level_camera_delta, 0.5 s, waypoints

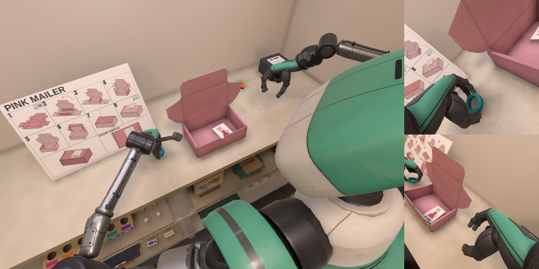R 239 515 620, -18 96 -20, -73 1 69, 40, tips 15 19 125, 23 74 126, 6 74 125, -10 40 66, -22 39 60. L -200 643 456, -1 100 3, 20 3 -98, 40, tips 15 -16 124, 24 -70 125, 6 -71 125, -10 -40 65, -21 -39 59. Base. Camera 678, -4 77 63, 100 5 0

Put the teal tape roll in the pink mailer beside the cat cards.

R500500500500500500499t500500500i500499500m500500500r500500500l500500500 L501476500500500500484t501487498i499508499m500506498r500500494l501499496 B500500500
